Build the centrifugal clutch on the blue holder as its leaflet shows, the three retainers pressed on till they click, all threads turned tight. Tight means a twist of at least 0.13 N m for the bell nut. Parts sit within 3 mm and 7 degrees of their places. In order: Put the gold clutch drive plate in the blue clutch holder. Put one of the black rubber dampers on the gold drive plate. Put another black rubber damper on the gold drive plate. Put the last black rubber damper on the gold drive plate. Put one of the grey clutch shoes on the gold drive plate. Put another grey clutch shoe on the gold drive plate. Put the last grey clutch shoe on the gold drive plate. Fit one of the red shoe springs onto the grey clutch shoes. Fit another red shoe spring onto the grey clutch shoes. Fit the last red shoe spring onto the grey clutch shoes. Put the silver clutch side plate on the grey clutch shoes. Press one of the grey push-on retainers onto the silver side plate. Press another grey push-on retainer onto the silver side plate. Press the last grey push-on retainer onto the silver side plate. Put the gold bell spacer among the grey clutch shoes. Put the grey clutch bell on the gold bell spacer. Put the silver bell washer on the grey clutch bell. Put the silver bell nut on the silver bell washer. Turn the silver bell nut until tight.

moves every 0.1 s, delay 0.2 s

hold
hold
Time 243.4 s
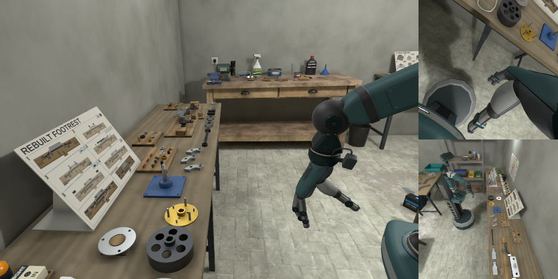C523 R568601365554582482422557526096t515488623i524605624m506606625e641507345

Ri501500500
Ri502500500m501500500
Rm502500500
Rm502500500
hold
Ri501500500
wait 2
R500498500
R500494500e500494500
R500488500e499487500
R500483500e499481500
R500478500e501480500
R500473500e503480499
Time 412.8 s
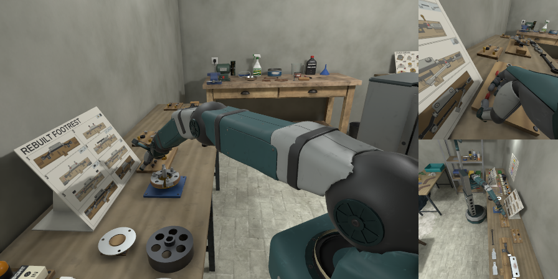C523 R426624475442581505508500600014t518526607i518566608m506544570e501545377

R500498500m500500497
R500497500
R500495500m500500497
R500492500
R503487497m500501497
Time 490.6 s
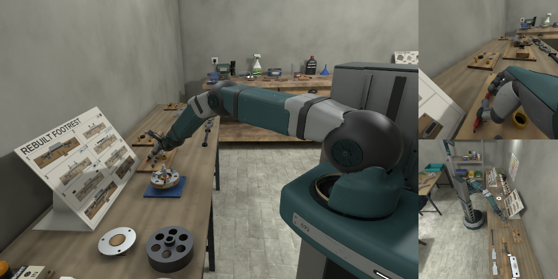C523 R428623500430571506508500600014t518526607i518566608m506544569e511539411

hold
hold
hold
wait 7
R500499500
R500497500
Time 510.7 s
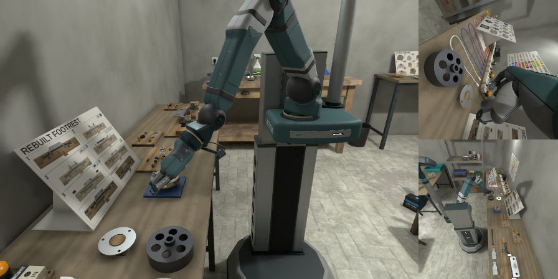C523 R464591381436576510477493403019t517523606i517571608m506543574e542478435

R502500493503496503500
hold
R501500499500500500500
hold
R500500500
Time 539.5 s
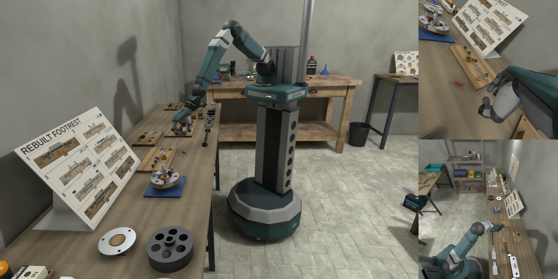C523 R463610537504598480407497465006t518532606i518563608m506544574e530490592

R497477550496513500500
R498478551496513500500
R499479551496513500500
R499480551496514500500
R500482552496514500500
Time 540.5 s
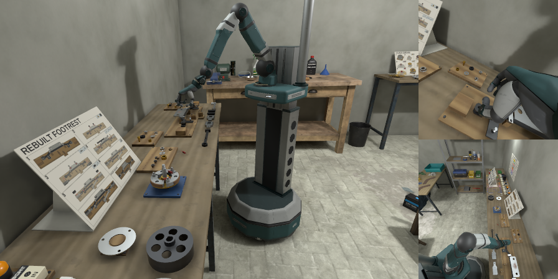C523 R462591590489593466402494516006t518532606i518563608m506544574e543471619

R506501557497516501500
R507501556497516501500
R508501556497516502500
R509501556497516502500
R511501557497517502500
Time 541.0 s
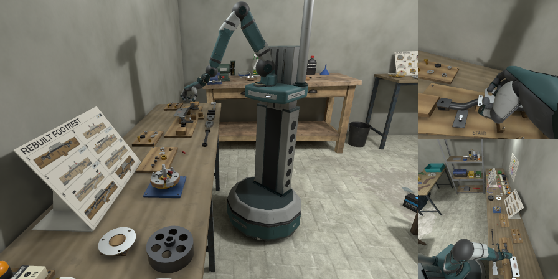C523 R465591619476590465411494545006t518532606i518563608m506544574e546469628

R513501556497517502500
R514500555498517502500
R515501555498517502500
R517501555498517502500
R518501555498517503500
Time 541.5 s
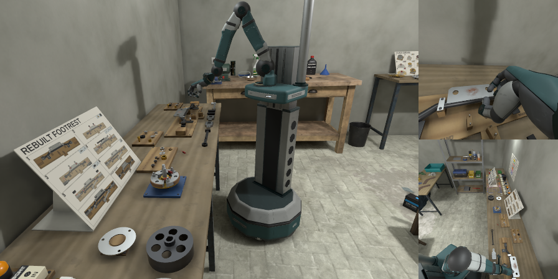C523 R471591647462587469429495570006t518532606i518563608m506544574e549468637

R519501554498517503500
R521501553498518503500
R523501553498518503500
R524501552498517503500
R525501551498517503500
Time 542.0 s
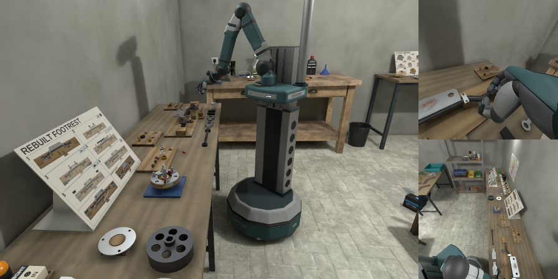C523 R480591674449583478455496589006t518532606i518563608m506544574e551468646

R526501551498518504500
R528501551499518504500
R529501550499517504500
R530501549499517504500
R531501548499517505500
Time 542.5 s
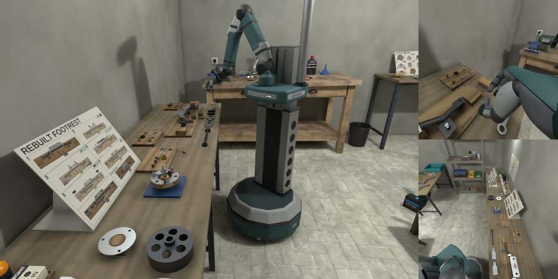C523 R493591700438578492485497599006t518532606i518563608m506544574e555470656

R531501546499517505500
R528501540499515505500
R523501532500512504500
R518501523500508503500
R513501516500506501500
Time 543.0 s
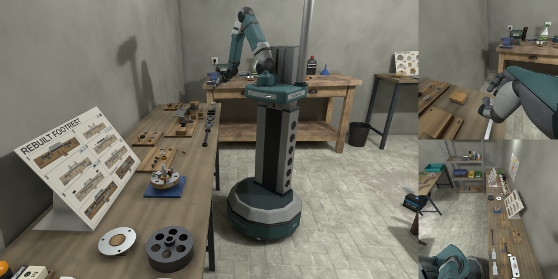C523 R505591720432573507510500599006t518532606i518563608m506544574e558472663

R507500509
hold
hold
hold
B500500503
B500500510
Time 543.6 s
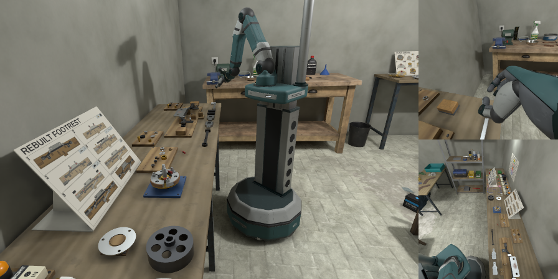C523 R510591726431572511517500599006t518532606i518563608m506544574e559473666

B501500521
B501500532
R499500499 B502500543
B502500552
R500500499500500500500 B502500560
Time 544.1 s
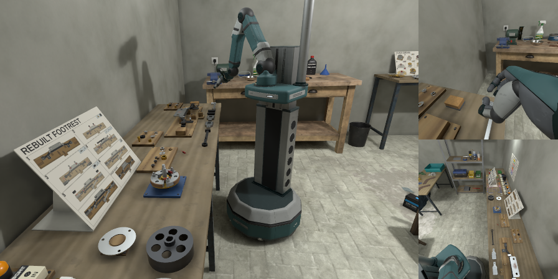C523 R503591719431572507510500600006t518532606i518563608m506544574e557473663

B502500567
R500500500 B503500572
B503500577
R499500499 B503500579
B503500580
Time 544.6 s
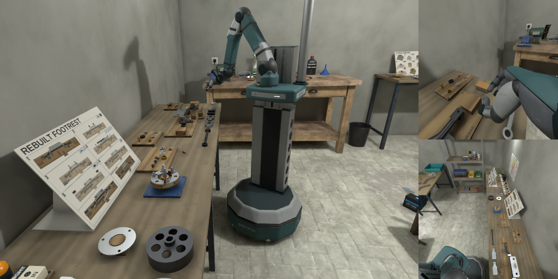C523 R486591693431572489485500599006t518532606i518563608m506544574e551473651

B503500579
B503500577
B503500573
B502500567
B502500559
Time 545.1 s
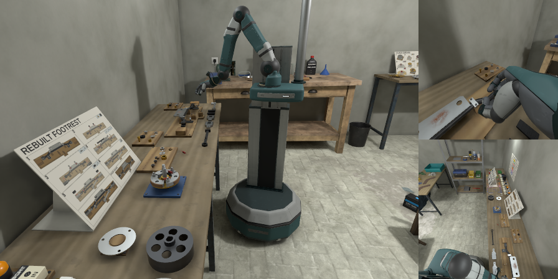C523 R473591658437572470457500590006t518532606i518563608m506544574e548473636

R500500501 B502500552
B502500543
B501500533
B501500522
B501500510
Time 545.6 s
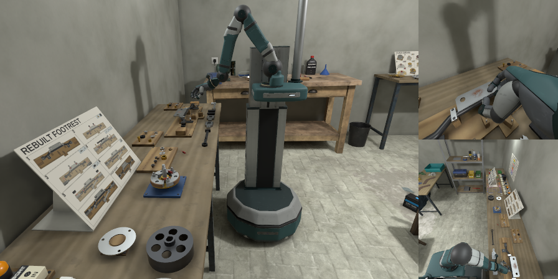C523 R471591633444572458440500580006t518532606i518563608m506544574e549473627

R500500501 B503500502
B509500499
B518500499
B528500500
B536500501
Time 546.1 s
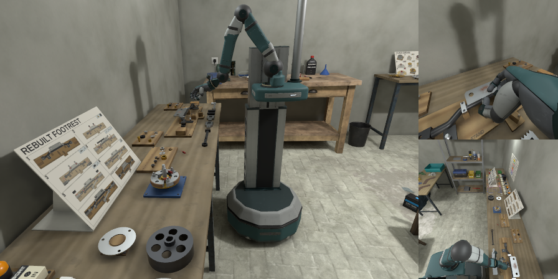C523 R471591627445572457438500578006t518532606i518563608m506544574e549473623

B543500501
B550500501
B557500501
B562500500
B565500500
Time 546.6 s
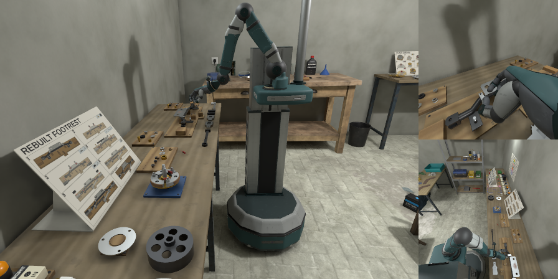C523 R471591604446572457438500578006t518532606i518563608m506544574e548473598

B568500500
B570500501
B571500501
B570500501
B568500500
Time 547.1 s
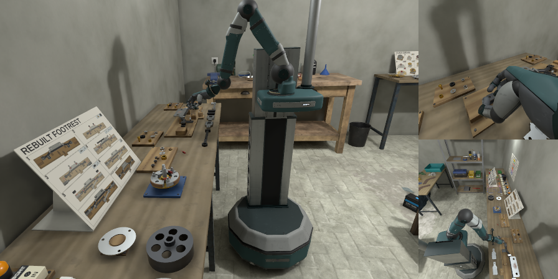C523 R470591568446572457438500578006t518532606i518563608m506544574e547473561

B566500500
B562500500
B556500500
B550500500
B543500501
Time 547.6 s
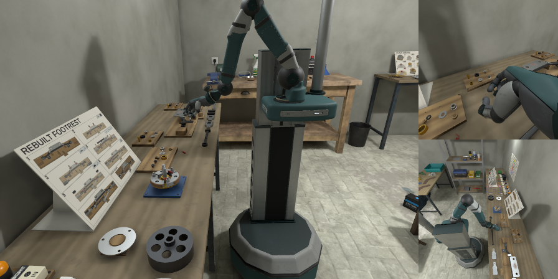C523 R470591532446572457438500578006t518532606i518563608m506544574e547473527

B536500501
B528500500
B520500500
B510500500
hold
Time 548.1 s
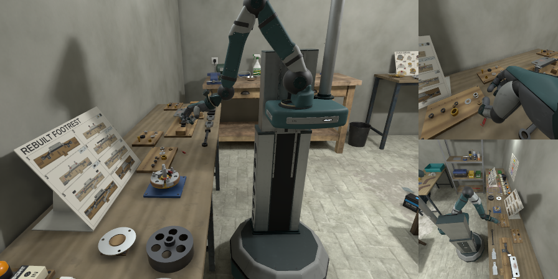C523 R469591512446572457438500578006t518532606i518563608m506544574e546473509

hold
hold
hold
R499510500
R498521502499501501500
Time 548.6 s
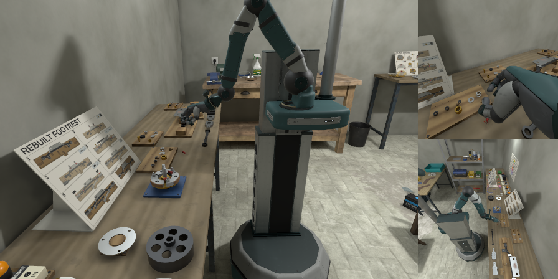C523 R469591511446572456438500578006t518532606i518563608m506544574e546473508

R496531502
R495536502499501502500
R496539502499501502500
R496538502499501502500
R497534502499501502500
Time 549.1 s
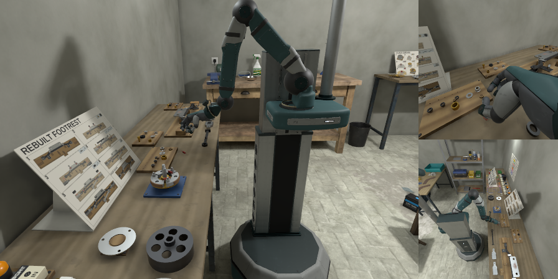C523 R468603511444570456439500579006t518532606i518563608m506544574e534482510

R498527502499501501500
R498518502
R499512502
hold
hold
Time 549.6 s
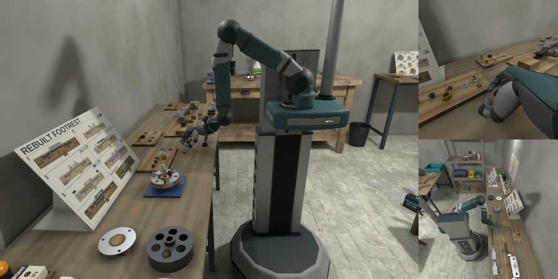C523 R466620512442568456440500580006t518532606i518563608m506544574e520499513

R500500500
hold
hold
R500500500500500501500
hold
hold
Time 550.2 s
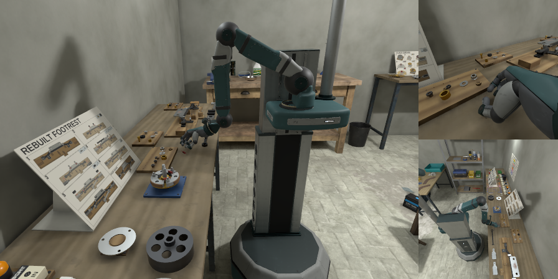C523 R465621512442568456440500580006t518532606i518563608m506544574e520500513

hold
R502503501500500499500
R504507503500500498500
R504508503501500498500
R503507503
R502504502
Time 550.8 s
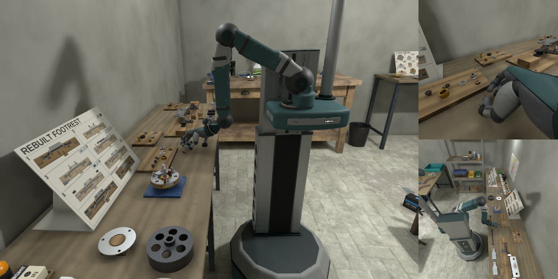C523 R467623513442569457440500580006t518532606i518563608m506544574e519501514

hold
hold
hold
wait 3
R498500498498501502500
R496500495496502505500
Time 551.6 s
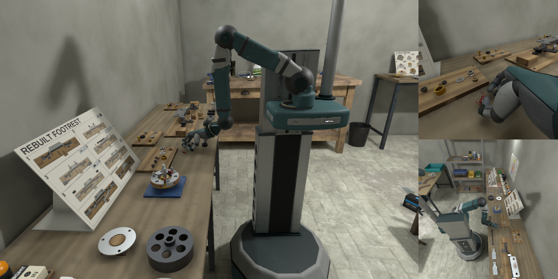C523 R467624514443570457440500580006t518532606i518563608m506544574e518502514

R495501494495502507500
R495501494496502507500
R494501494496501505500
R493501494497500504500
R494503496498500503500
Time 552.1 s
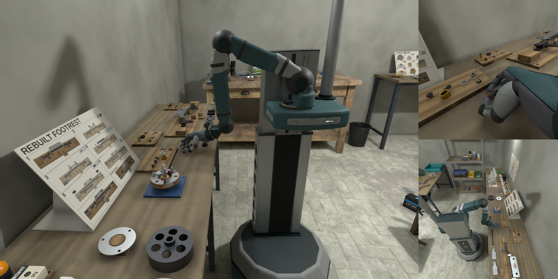C523 R464624511435560454443501582006t518532606i518563608m506544574e515507513

R496504498
R498504499499500501500
R499504499
R498503499500500501500
R498503499500500501500
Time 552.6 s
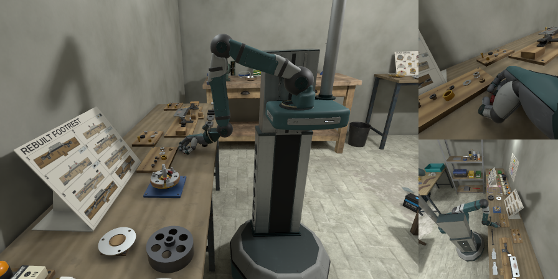C523 R462626509433557453443501582006t518532606i518563608m506544574e514511512

hold
hold
R501497500
R502495501500500499500
R505494504501500498500
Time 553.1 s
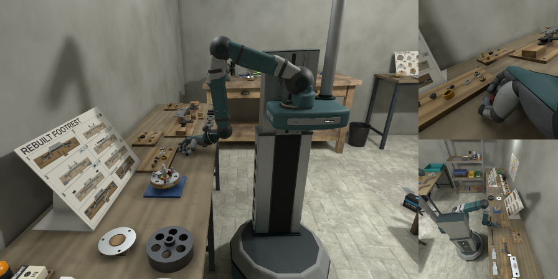C523 R462627509433556452443500582006t518532606i518563608m506544574e513511512

R508495506503500497500
R509497506503500496500
R509500505502500496500
R505500503
hold
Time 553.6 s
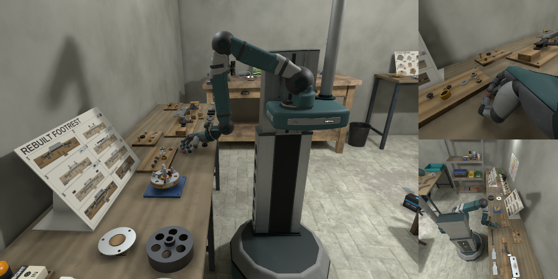C523 R466625512436562455443500582006t518532606i518563608m506544574e516507513

hold
Rt499493500i499506500
Rt499491502i499508500
hold
Rt500496500
hold
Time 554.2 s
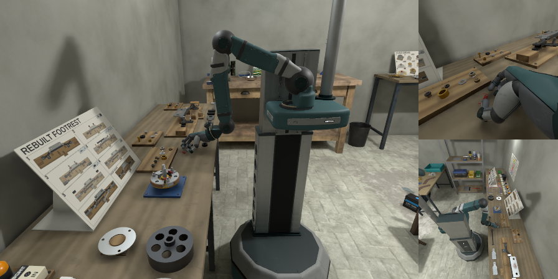C523 R466625512436562455443500582018t517524608i517570608m506544574e516506513

hold
Rt500500499
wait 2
R500502500
R499504499500500501500
R499506499499500502500
R499506499499501502500
R499506499
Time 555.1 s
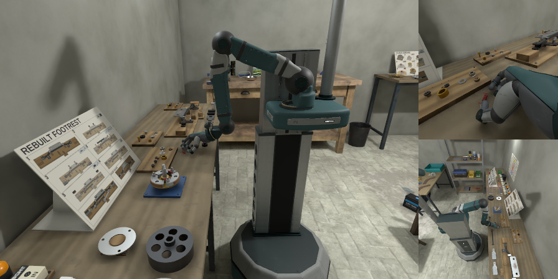C523 R466626512436562455443500582019t517523606i517571608m506544574e515509513

R499504499499500501500
hold
hold
hold
Rm500500501
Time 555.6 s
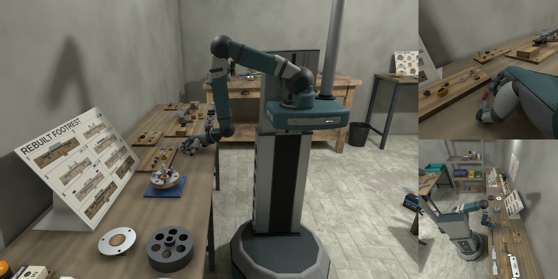C523 R465628512434560455443500582019t517523606i517571608m506543574e514511513

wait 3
R500501499500499498500
R500501499501499497500
R500501499502499497500m501501501
R499501499502499497500
R499501499501499497500
R500501499501499497500
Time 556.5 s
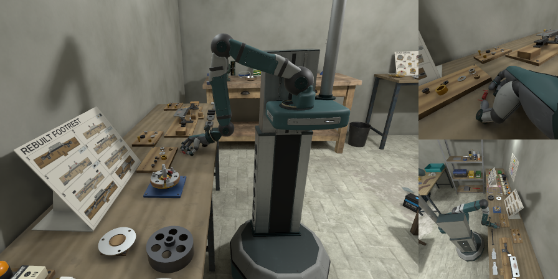C523 R466628512437564455442500581019t517523606i517571608m507543574e515509513

R500501499501499497500
R500501499501499497500
R500501499501499498500
hold
Rm499500500
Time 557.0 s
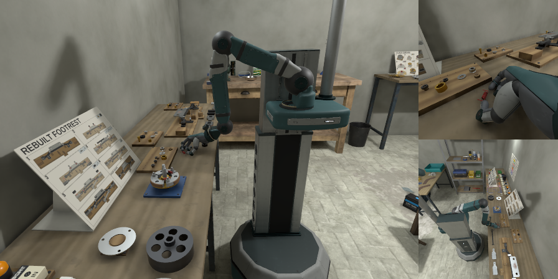C523 R466628512441568456440500580019t517523606i517571608m507544575e516507513

hold
Ri499500500
Rm500500499
hold
hold
R499500499
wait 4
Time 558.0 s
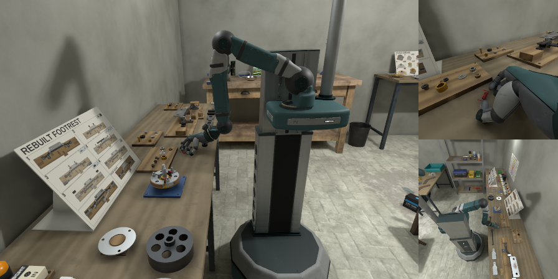C523 R465628511441568455440501580019t517523606i517571607m506544574e516507513

Ri500501500
hold
R500500499
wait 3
Rt500505500i500495500
hold
hold
Ri500495500
Rt500498500i500499500
Rt500500499i501497499m500500498
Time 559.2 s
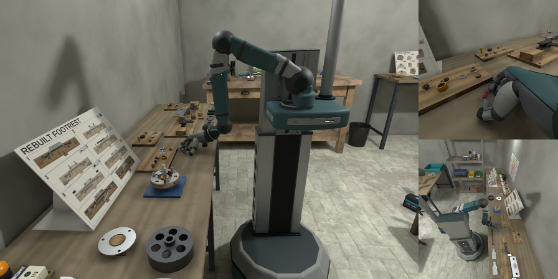C523 R465628511442568455440501580013t517527606i517567608m506544574e516507513

Rt500503498i501496498m500500497
Rt501505498i501495498m500500497
Rt500504499m500500497
Rt500502500i500496499m500500497
Rt500501499i500497499m500500497
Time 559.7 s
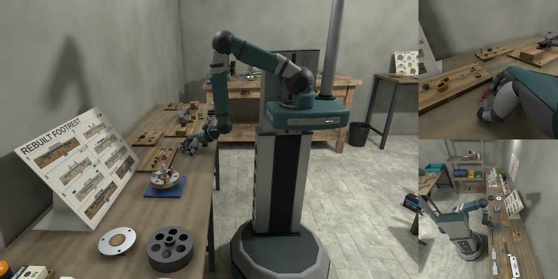C523 R465628511442568455440501580013t517527606i518566608m506544571e516507513

Rm500500497
hold
hold
hold
hold
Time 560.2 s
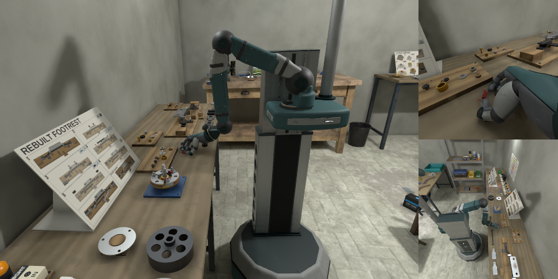C523 R465628511442568455440501580013t517527606i517566608m506544567e516507513

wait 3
Rm500500501
hold
hold
R500499500
R500497500
R500495500
R500494499
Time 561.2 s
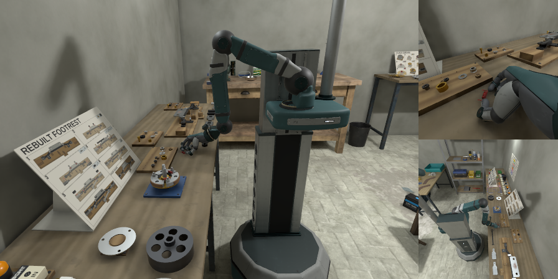C523 R465628511442568455440501580013t517527606i517566608m506544567e516507513

R500492499
R500490500
R500489500
R500489500
R500493500
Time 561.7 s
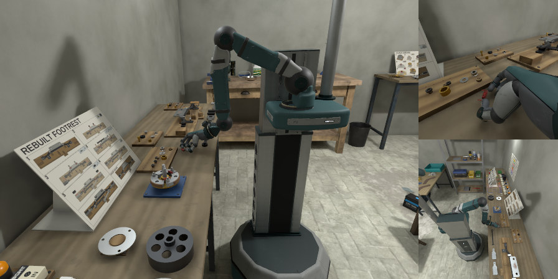C523 R465623511442568455440501580013t517527606i517566608m506544567e518502513

hold
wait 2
Rm500500502
Rm500500503
hold
Rm500500503
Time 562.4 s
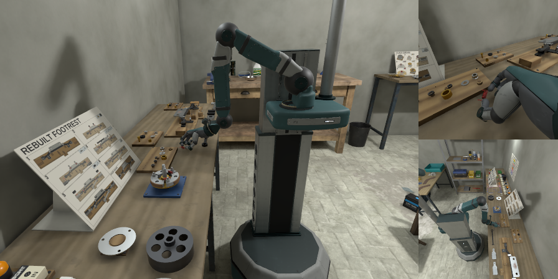C523 R465621511441568455440501580013t517527606i517566608m506544569e519500512

hold
hold
Rm500499501
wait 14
R500498499m500497505
R500496499
R500495500m500497505
R500495500m500498505
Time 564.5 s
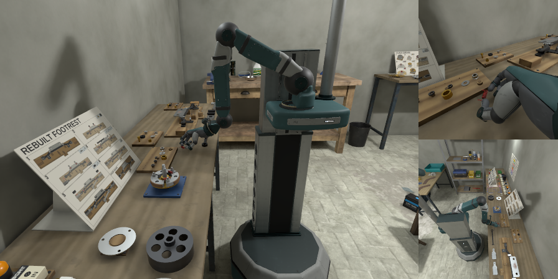C523 R465621511442568455440501580011t517527606i517566608m506540576e520499512

R500495500m500498506
R500495500m500498506
R500496500
R500496500
hold
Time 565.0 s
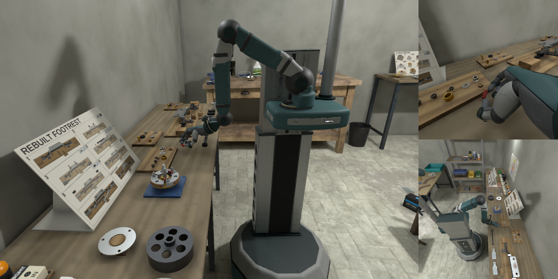C523 R465618511442568455440501580010t517527606i517566608m506537584e521497512

hold
hold
R498493495502498500500
R497486489504495499500
R495483480507491499500
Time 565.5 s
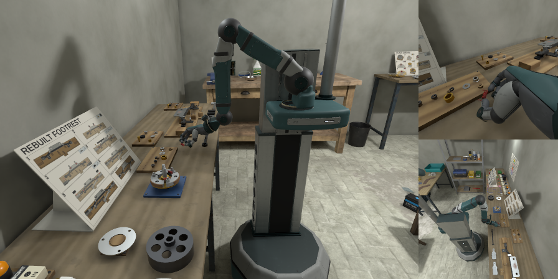C523 R465617511442568455439500579010t517527606i517566608m506537585e522495511

R493484472510487499500
R492486468511485499500
R491487467511485499500
R491486467511485499500
R492486467511485499500
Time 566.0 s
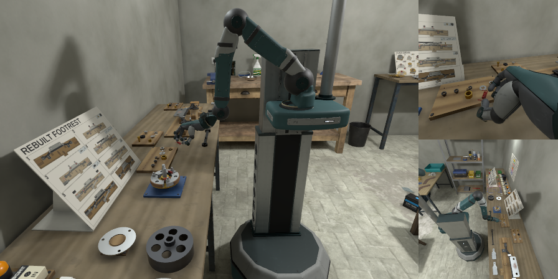C523 R462609497454577456423489562010t517527606i517566608m506537585e528487504

R492486467511485500500
R492486466511485500500
R492486466511485501500
R492487466511485501500
R492487466511485501500m499499506
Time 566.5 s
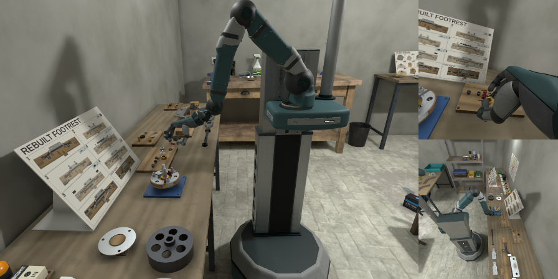C523 R458602480465586463409478535008t517527606i518564607m506537585e534482496

R492488467510486501500
R496493478506491501500m500499506
R499497491m500500506
Rm500500506
Rm500500506
